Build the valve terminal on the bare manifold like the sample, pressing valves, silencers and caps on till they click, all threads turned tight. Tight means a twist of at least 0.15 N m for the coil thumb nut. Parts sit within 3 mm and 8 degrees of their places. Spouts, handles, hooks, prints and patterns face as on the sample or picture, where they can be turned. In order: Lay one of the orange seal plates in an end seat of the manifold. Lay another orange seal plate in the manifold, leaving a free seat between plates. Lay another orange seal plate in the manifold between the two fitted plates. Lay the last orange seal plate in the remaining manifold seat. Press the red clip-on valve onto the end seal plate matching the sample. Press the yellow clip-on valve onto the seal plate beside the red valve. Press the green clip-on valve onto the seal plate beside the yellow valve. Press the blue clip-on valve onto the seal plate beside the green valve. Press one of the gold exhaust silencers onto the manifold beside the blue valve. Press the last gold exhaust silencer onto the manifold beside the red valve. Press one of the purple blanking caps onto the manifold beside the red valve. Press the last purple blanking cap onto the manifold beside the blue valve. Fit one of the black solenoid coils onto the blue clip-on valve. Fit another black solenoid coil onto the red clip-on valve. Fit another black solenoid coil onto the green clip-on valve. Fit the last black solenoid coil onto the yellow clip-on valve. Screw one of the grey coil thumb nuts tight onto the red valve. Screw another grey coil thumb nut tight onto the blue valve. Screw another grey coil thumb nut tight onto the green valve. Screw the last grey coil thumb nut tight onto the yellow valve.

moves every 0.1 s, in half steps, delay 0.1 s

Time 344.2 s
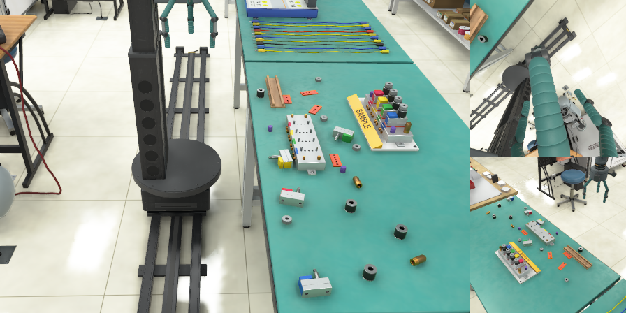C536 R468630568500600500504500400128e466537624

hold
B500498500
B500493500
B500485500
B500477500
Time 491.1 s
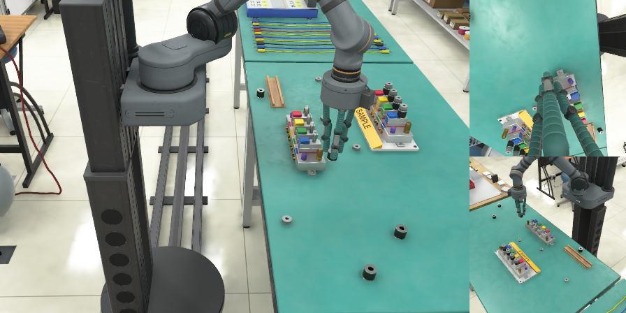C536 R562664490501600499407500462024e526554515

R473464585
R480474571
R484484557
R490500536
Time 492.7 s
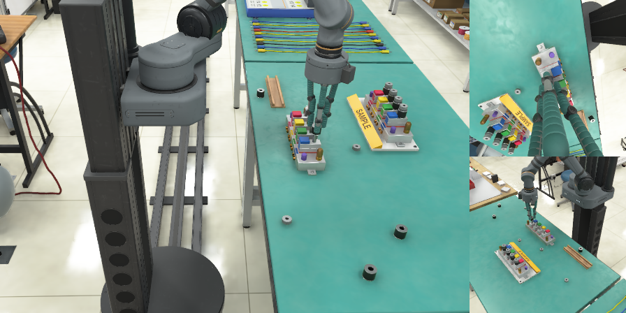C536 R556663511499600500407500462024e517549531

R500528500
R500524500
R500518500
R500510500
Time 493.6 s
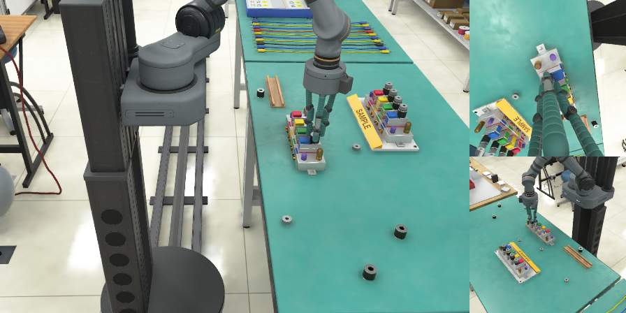C536 R556669511500600500407500462024e520552529

hold
hold
hold
hold
R500480500
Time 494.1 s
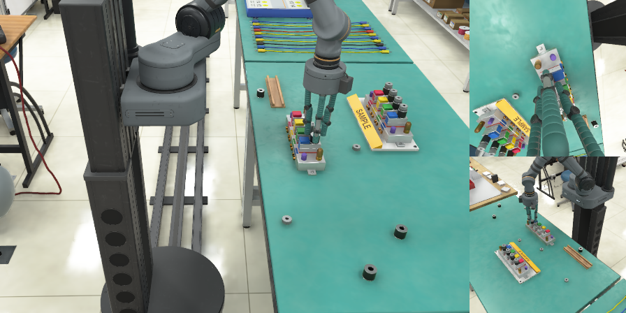C536 R556669511500600500407500462034e520552529

R498458507
R490446530500494500500
R480450558500486500500
R470470586500480500500
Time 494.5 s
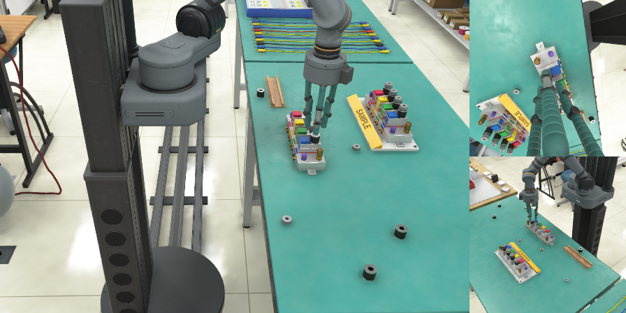C536 R555662513500600500408500461034e516548533

R463492605501478502500
R461506612501476502500
R461514614501476502500
R461518612502476499500
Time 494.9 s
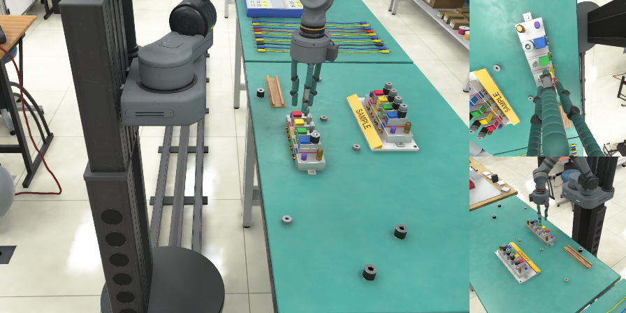C536 R548658534500600499415500447034e506544545

R463518612502474499500
R462520610502474501500
R463522612501476502500e477514557
R462524610500476500500
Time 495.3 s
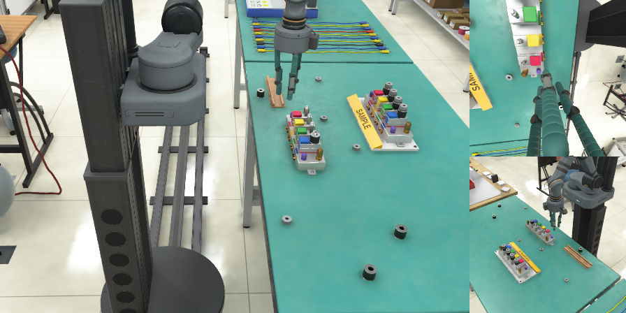C536 R540662559500600500427500431034e500544557

R462526610502476499500
R463528607504478499500
R466530602502478501500
R470530588502480501500
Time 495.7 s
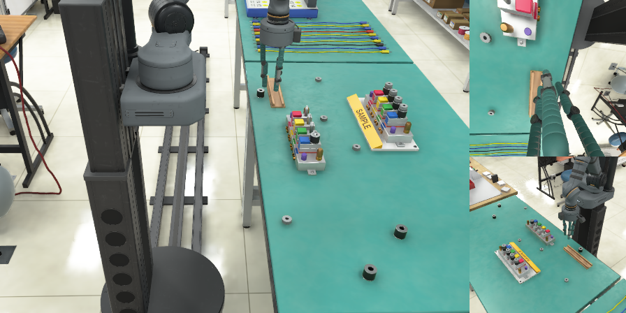C536 R532668582500600499440499420034e496548570

R476530574502484499500
R483534553502488499500
R488536537502492499500
R495532518
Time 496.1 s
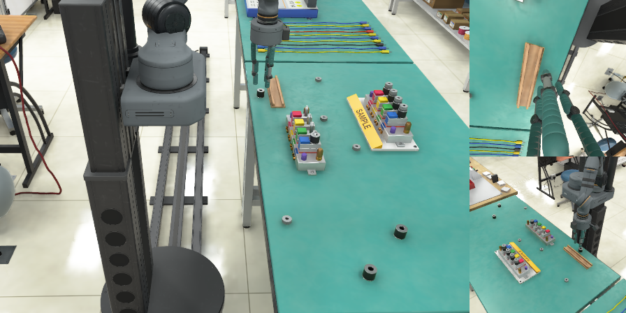C536 R526675598499600499451499413034e496554581

R500524506
R500512500
hold
hold
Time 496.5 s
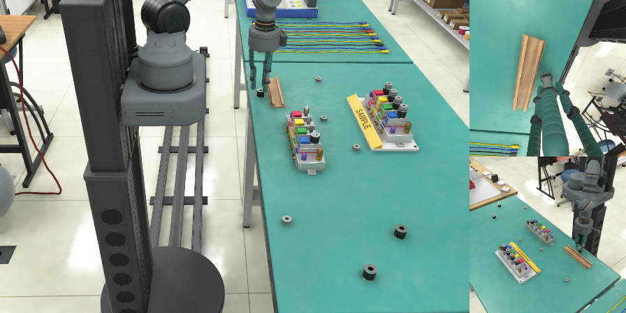C536 R525680601500600500452499412034e498557583

hold
R502508501
R502514501
R502514501
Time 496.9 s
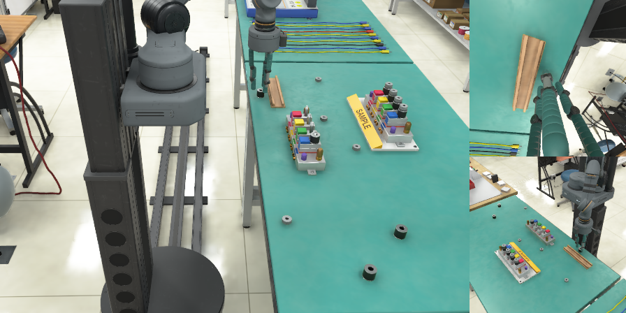C536 R525681601500600500452500412034e498558584

R500512500
hold
hold
R500500500
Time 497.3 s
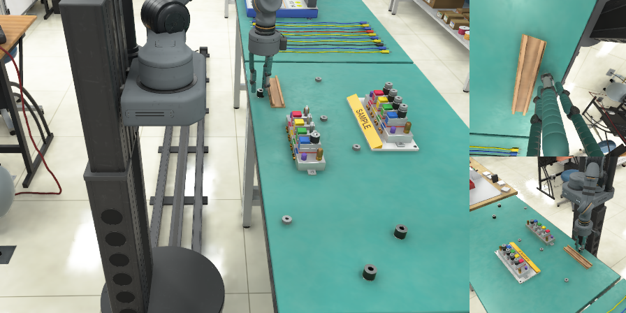C536 R525683601500600500452500412034e499559584

hold
R500500500500498500486
hold
hold
hold
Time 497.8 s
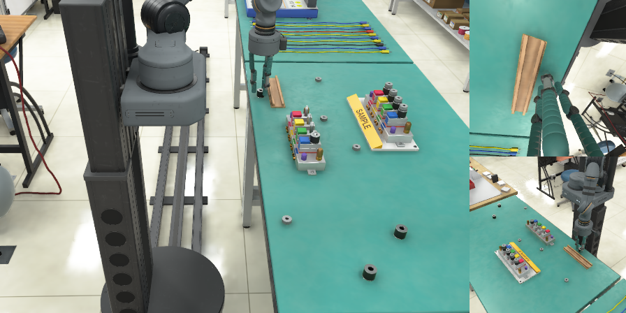C536 R525683601500600500453500412028e499559584

hold
hold
hold
R500500500500500500504
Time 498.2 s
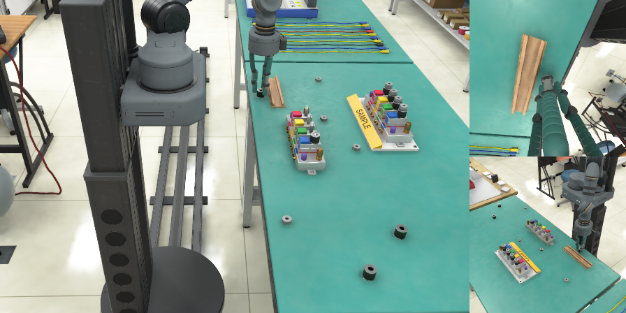C536 R525683601500600500453500412025e499559584

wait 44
R505486488500494500500
R513470475500488500500
R527460450500476500500
R537458430500462500500
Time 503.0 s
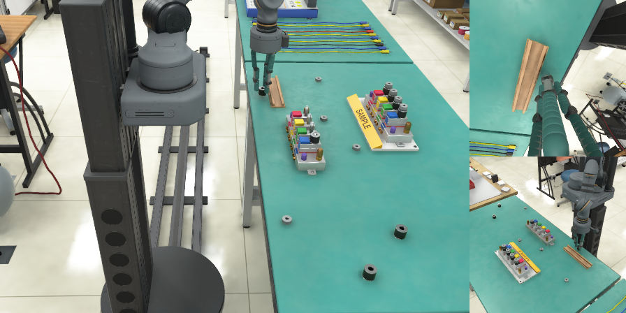C536 R527679597500600500459500409025e499557582

R545456415500454500500
R551454405498450501500e514470437
R552456401498448501500e514474437
R552456403498448501500e520480442
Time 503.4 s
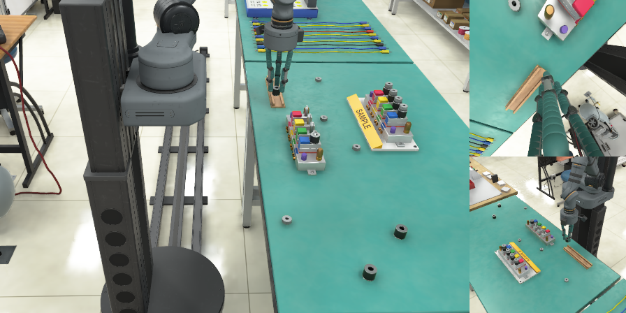C536 R537669579500600501493501400025e502549569

R553458405498448501500
R550460408498450501500
R544466418498454501500
R539474428498460499500
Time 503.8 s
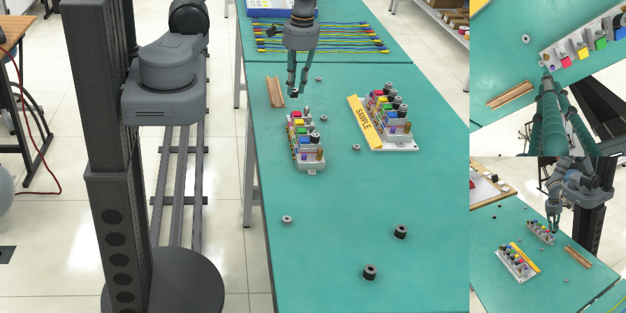C536 R548660558500600501530501404025e506545557

R531484443498468499500
R526490455498474501500
R517502472498484501500
R508512485500492500500
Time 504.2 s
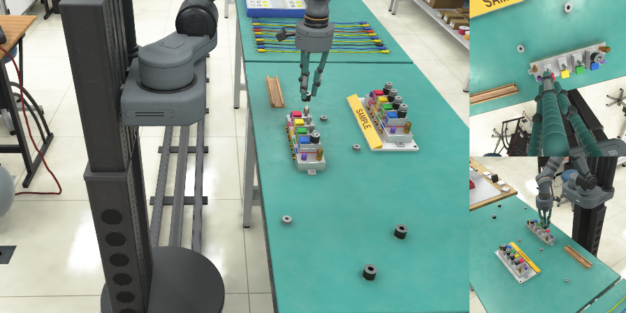C536 R555657547500600500550500414025e510544550

R501512496
hold
hold
hold
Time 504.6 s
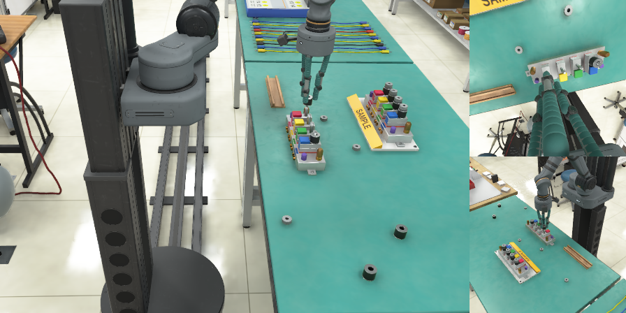C536 R555659546500600500552500415025e512545549

R500506500
R501516502
R501522502
R500522500
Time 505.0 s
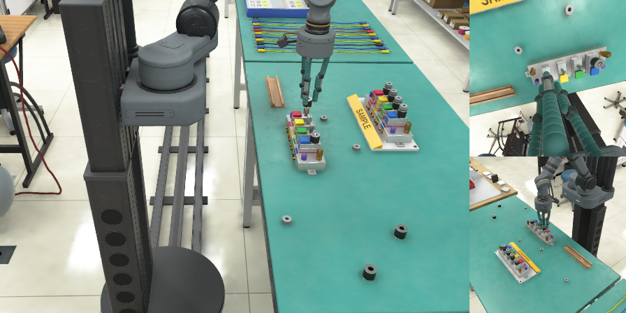C536 R555661546500600500552500415025e513545549

R500524500
R500526500
R500524500
R502518499
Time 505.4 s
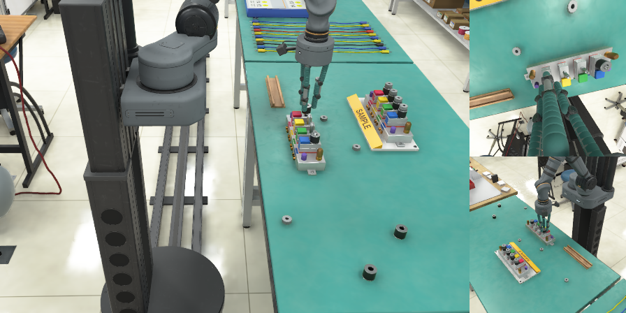C536 R555667546500600500552500415025e517548549

R500510500
hold
hold
hold
R500500500500500500510
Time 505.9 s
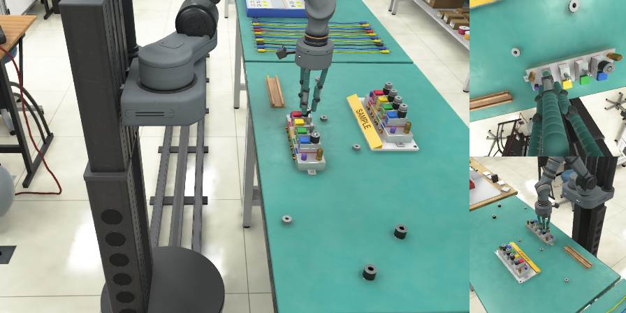C536 R555669546500600500552500415025e518549548

R500500500500500500509
hold
hold
hold
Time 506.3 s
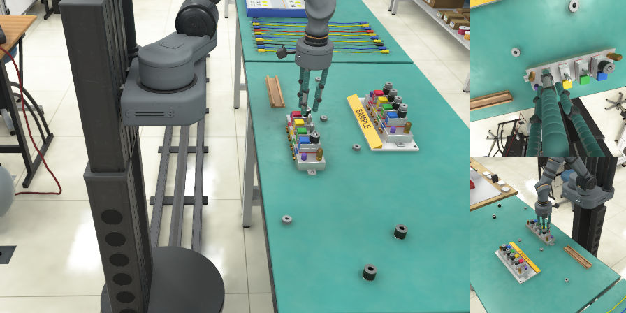C536 R555669546500600500552500415034e518549548

hold
R499480498
R504458493
R512448465
R524454434
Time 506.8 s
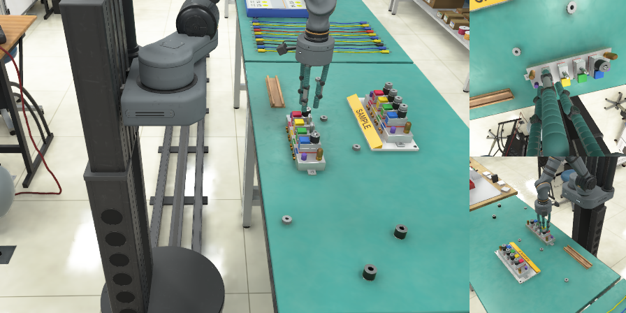C536 R555664545500600500552500415034e516547548

R536476406500500500500
R544498389
R545510384e547522434
R543514385e546526432
